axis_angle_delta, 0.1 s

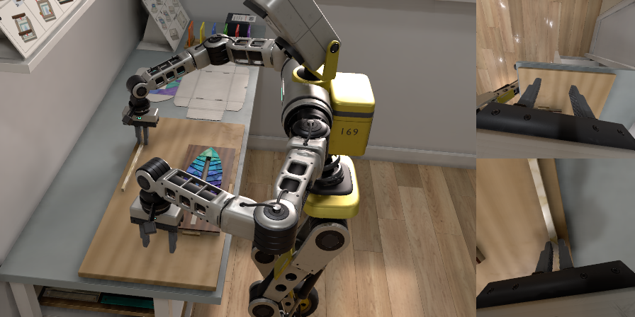R 557 -219 39, 0 0 -100, 100 -5 0, 12. L 387 379 171, 0 0 -100, 98 -20 0, 56. Base. Camera 180 1257 1097, 3 -80 -60, -100 -6 3

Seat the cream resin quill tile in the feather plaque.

right position: 0.1 0.0 2.5; rotation: 0.75 -0.63 -0.19 0.1; gripper: 0.9
base: 0.0 0.0 0.0
